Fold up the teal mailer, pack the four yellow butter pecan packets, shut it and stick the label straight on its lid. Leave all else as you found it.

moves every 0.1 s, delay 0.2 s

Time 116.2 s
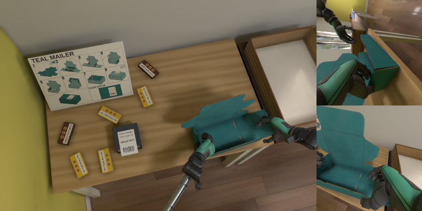C568 R619800341455588489476500597062t514508624i521586626m504585625r487586622l473588609e712768268 L550813332478572566405500468019t515470624i521437625m504435625r487435622l473433610e496773222

L495523514t502482493i499507497m500504498
L498516509t504481492i500509497m500504499
L499511503t505481492i500513495m500503499r500501500
Lt506479491i500515494m500506498r501505498l500502500
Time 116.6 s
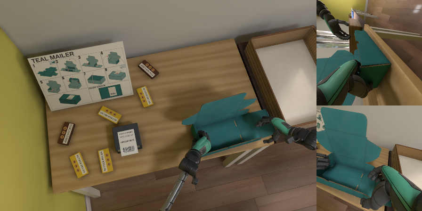C568 R619800340455588489476500597062t514508624i521586626m504585625r487586622l473588609e712768268 L548820337478572566405500468005t513460621i520441623m504439623r487439622l473438609e498777225

L500506500499500501500i499516494l500503500
L501506501498500504500
L501506501497500507500t506478490
L501506501496500509500t507477490m501505499r500502499
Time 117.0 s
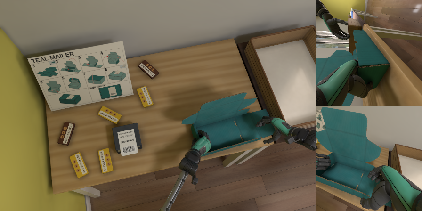C568 R619800340455588489476500597062t514508624i521586626m504585625r487586622l473588609e712768268 L548820337476571566405497468004t513461621i520443624m504441623r488441621l473440610e499777225

L501507502496500510500
hold
L500507501
hold
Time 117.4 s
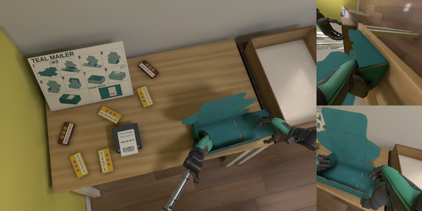C568 R619800340454588489476500597062t514508624i521586626m504585625r487586622l473588609e712768268 L548820337469570564406487468004t514462622i520443624m504442623r488442620l473441609e500778228

hold
R493509491500502500500 L493506491498501501500
R487517481500503500500 L486505482498503501500
R484522474500504500500 L481505475498504501500t506475489i500518493m500505498r500501500l500502500
R484520474500504500500 L479504473499503500500
